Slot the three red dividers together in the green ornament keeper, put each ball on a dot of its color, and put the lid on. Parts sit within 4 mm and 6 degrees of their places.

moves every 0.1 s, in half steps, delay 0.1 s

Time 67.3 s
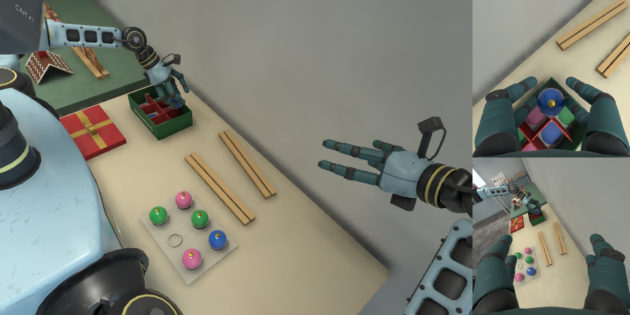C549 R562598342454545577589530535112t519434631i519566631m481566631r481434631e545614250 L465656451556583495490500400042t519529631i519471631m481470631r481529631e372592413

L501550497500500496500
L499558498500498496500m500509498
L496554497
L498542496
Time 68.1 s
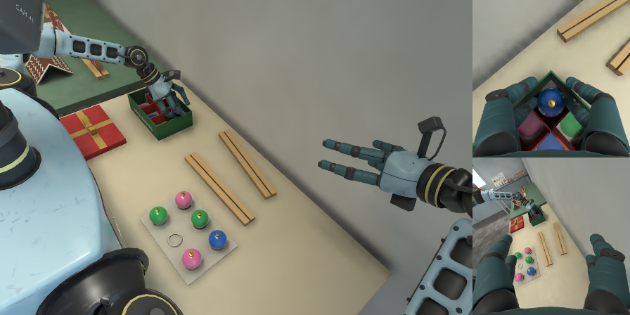C549 R562598342454545577589530535112t519434631i519566631m481566631r481434631e545614250 L465669450558581495491500400042t519529631i519471631m481471631r481529631e374595414

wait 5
Lr500491498
hold
hold
Lt500506500i500493500m500503499r500498499
Lm500502499r500500499
Lm500501499r500500499
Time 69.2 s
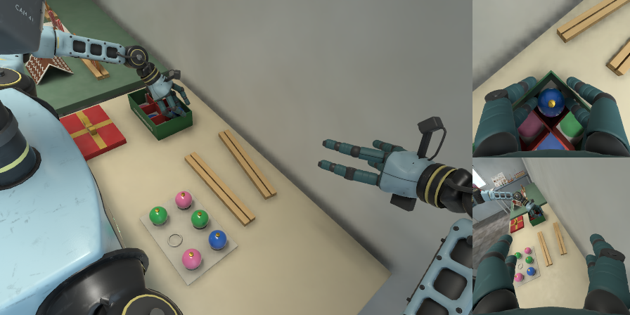C549 R562598342454545577589530535112t519434631i519566631m481566631r481434631e545614250 L465669450558581495491500400047t519532631i519469631m481471631r481530631e374595414

Lm500500499r500501500
Li500499500m500498500r500501500
Lm500498500r500502500
Lm500497500r500503500
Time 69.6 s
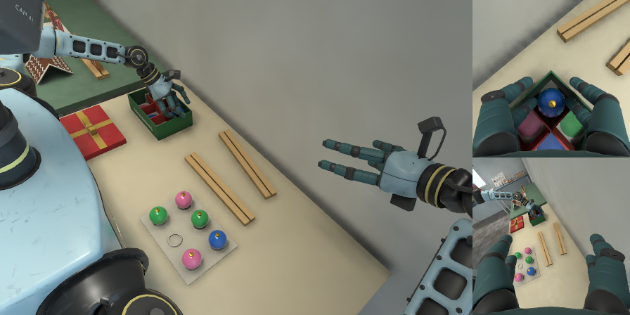C549 R562598342454545577589530535112t519434631i519566631m481566631r481434631e545614250 L465669450558581495491500400054t519535631i519465631m481469630r481531631e374595414

L497494499m500496501
L495490498r500503501
L493484499
L490480498m500498500
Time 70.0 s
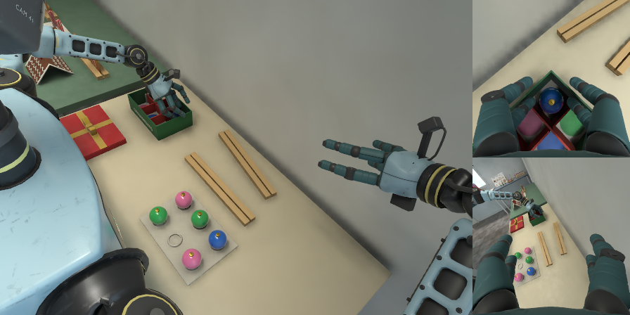C549 R562598342454545577589530535112t519434631i519566631m481566631r481434631e545614250 L465668451558581495491500400054t519535631i519465631m481466631r481534631e374595414

L490474498
L490476498
hold
hold
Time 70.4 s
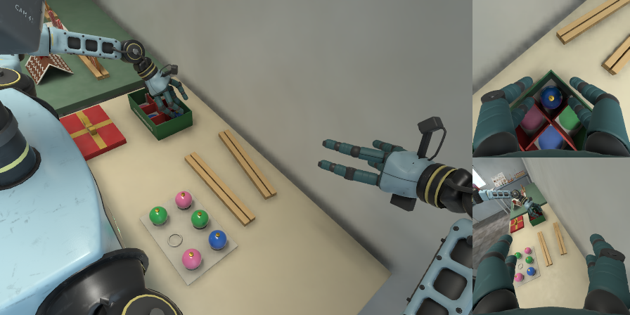C549 R562598342454545577589530535112t519434631i519566631m481566631r481434631e545614250 L464664451558581495491500400054t519535631i519465631m481464631r481536632e372594413

hold
hold
L503480496
L511464495t500501500
L537456488500502500500
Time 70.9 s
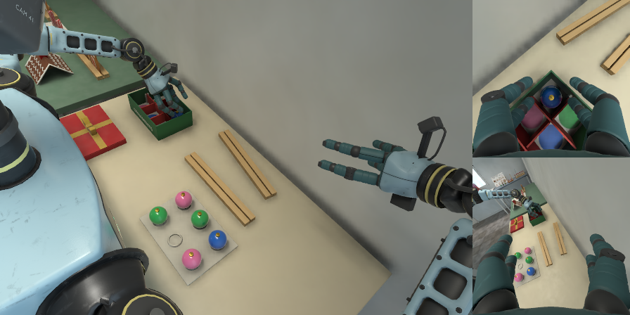C549 R562598342454545576589530535112t519434631i519566631m481566631r481434631e545614250 L464663451558581495491500400054t519535631i519465631m481464631r481536632e372593413

L568462479500506500500e539494525
L599474470501518502500e572496538
L618484463502528504500
L617492444500538504500
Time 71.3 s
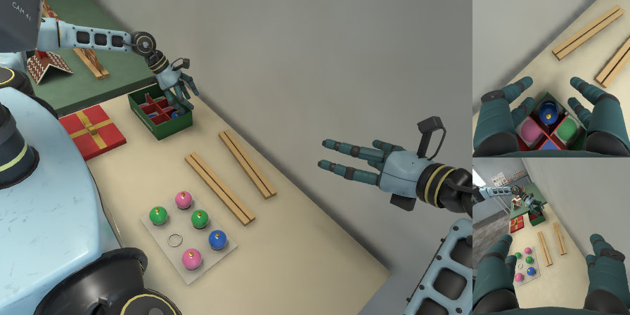C549 R562598342455546577589530535112t519434631i519566631m481566631r481434631e545614250 L476657447557582491485500401055t519536631i519465631m481464631r481536632e377593415

L603496420502544504500
L570496394502546504500
L537496372503546505500
L505496363502546504500
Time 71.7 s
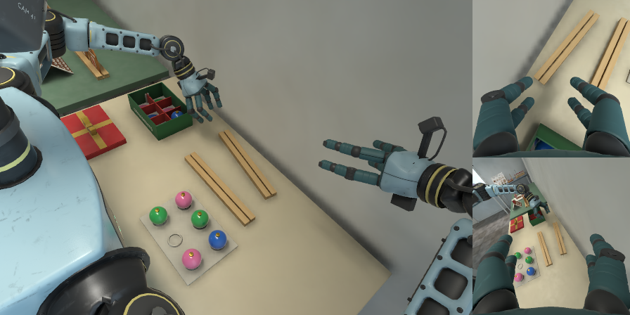C549 R562598342454545576589530535112t519434631i519566631m481566631r481434631e545614250 L492657433550584478460500408055t519536631i519465631m481464631r481535632e392593421

L482498361502546504500
L468498364502546504500e490494498
L457498365503546505500e490490498
L455498366503546505500
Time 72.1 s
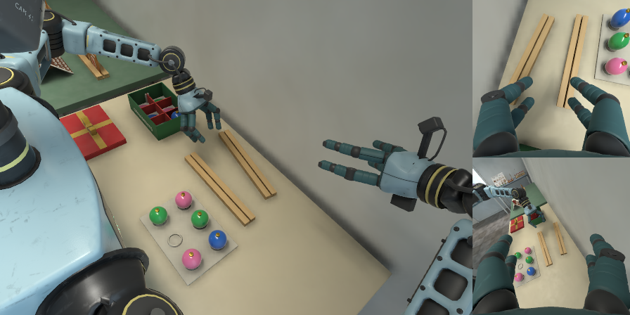C549 R562598342454545576589530535112t519434631i519566631m481566631r481434631e545614250 L489656409541585468437501422055t519536631i519465631m481464631r481535632e392593421

L453500365502546504500
L454502369502546504500
L457506374502542504500
L464508388502534504500
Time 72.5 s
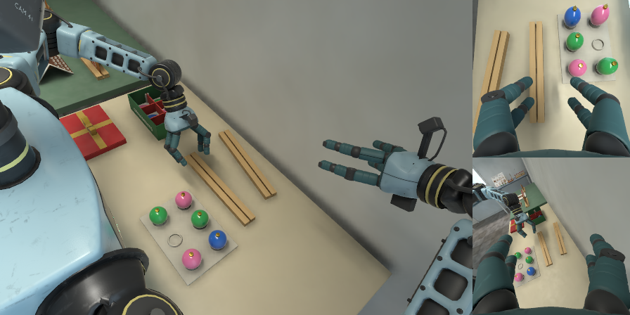C549 R562598341454545576589530535112t519434631i519566631m481566631r481434631e545614250 L481657386529587460419501442055t519536631i519465631m481464631r481535632e391592420

L472512404501522502500
L481516427498512501500
L488518450498506501500
L495514471
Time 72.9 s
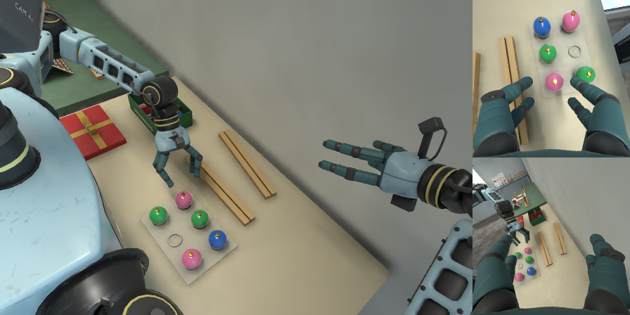C549 R562598341454545577589530535112t519434631i519566631m481566631r481434631e545614250 L476659371523588458412500453055t519536631i519465631m481464631r481535632e394594421

hold
hold
hold
hold
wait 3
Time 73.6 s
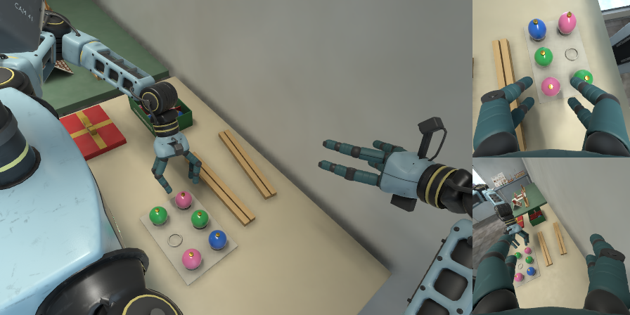C549 R562598341454545577589530535112t519434631i519566631m481566631r481434631e545614250 L476661368522588457411500454055t519536631i519465631m481464631r481535632e395595421

hold
L498500501
L496500502
hold
L497500499
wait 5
L503518492
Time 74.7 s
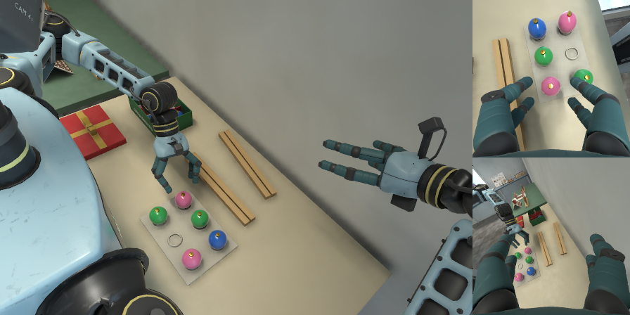C549 R562598341454545577589530535112t519434631i519566631m481566631r481434631e545614250 L476661368522588457411500454055t519536631i519465631m481464631r481535632e395595421

L507536483
L513552476e536518504
L513558473502498499500e544518503
L513550476
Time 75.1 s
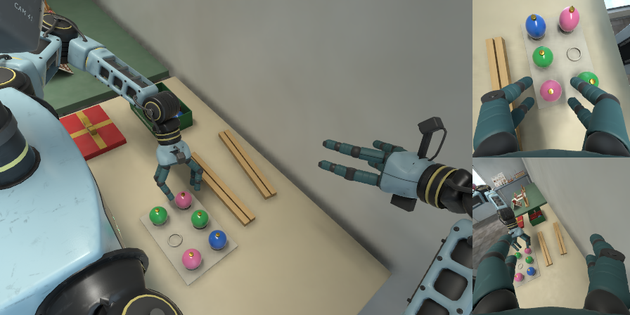C549 R562598341454545577589530535112t519434631i519566631m481566631r481434631e545614250 L478667366522588457411500454055t519536631i519465631m481464631r481535632e398597421

L508540480
L503522487
L499510494
hold
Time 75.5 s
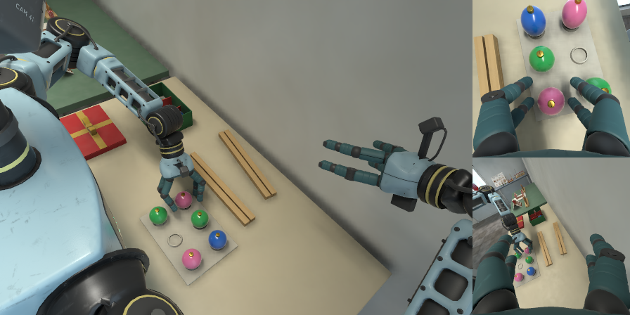C549 R562598341454545577589530535112t519434631i519566631m481566631r481434631e545614250 L479674363522588458412500453055t519536631i519465631m481464631r481535632e404599421

Lt500495500i500505500m500505500r500495500
hold
Lt500495500i500505500m500505500r500495500
Lt500498499r500497499
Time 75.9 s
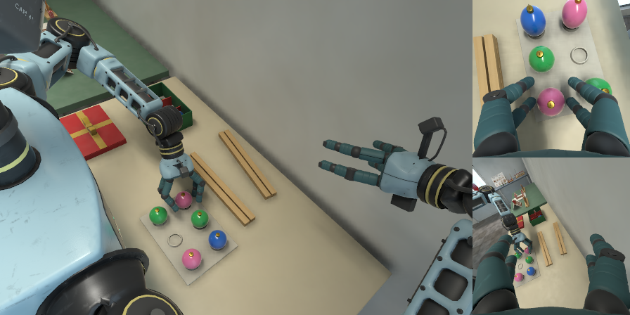C549 R562598341454545577589530535112t519434631i519566631m481566631r481434631e545614250 L479674363523588458412500453048t519532631i519468631m481468631r481532632e404599421

Lt500496499i500506499m500506499r500494499
Lt500498499i500503499m500503499r500496499
Lt500497500i500505499m500505499r500495499
Lt500500501i500499500m500501500r500499500
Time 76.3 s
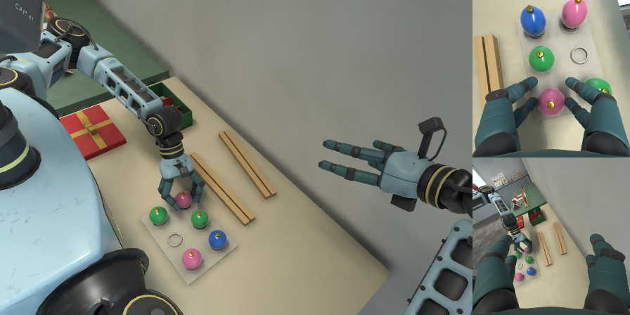C549 R562598341454545577589530535112t519434631i519566631m481566631r481434631e545614250 L479674363523588458412500453038t519528630i519473630m481470631r481530631e404599421

Lm500502500
Lr500499500
Lm500503500r500498500
hold
Lm500503500
L499488498m500503500r500497500
L499470498
L499446503m500504500
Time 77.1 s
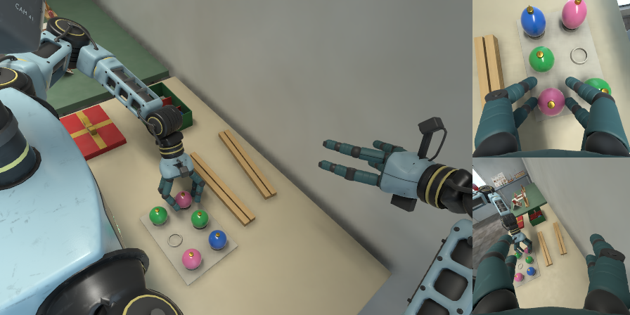C549 R562598341454545577589530535112t519434631i519566631m481566631r481434631e545614250 L479673363523588458412500453041t519529631i519472631m481470631r481530631e404599421

L497424508r500496500
L495412530500496500500r500496499
L489412559500490500500
L486426592500480500500r500495499
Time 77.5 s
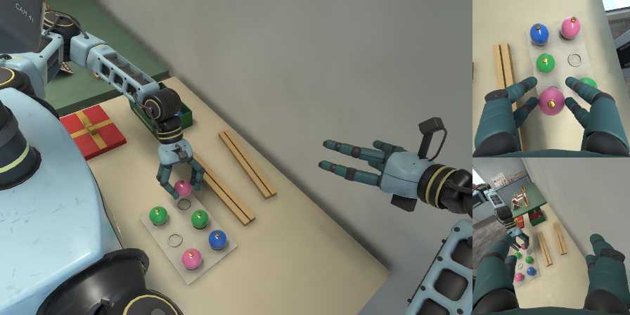C549 R562598341454545577589530535112t519434631i519566631m481566631r481434631e545614250 L479660366523588459412501452041t519529631i519472631m481470632r481530632e400595422

L482448616498470501500m500504499
L479468631498462501500
L477484637500458500500r500495499
L476494640500456500500m500505499
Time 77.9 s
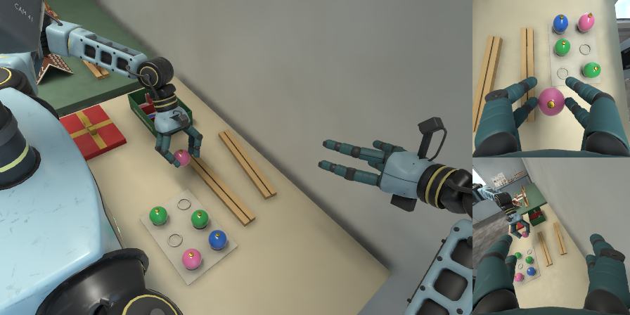C549 R562598341454545577589530535112t519434631i519566631m481566631r481434631e545614250 L477651385530588462422500437041t519529631i519472631m481470631r481530631e387592419

L473500639500456500500
L470500638501456502500r500495499
L468500637503456501500
L463500637503456501500
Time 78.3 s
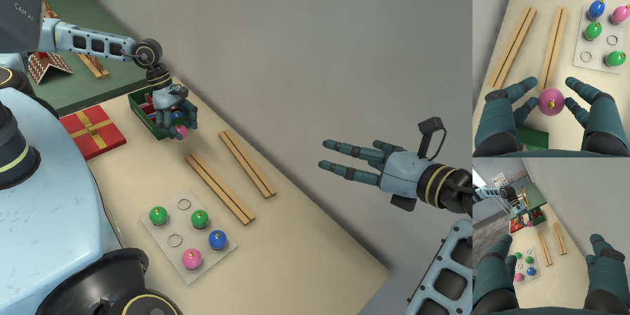C549 R562598342454545577589530535112t519434631i519566631m481566631r481434631e545614250 L473651409539587471441499419041t519529631i519472631m481470631r481530631e377591416

L460502634502456499500r500494499
L455500634502456499500
L452502631503456501500m500506499
L448502629503456501500m500506498
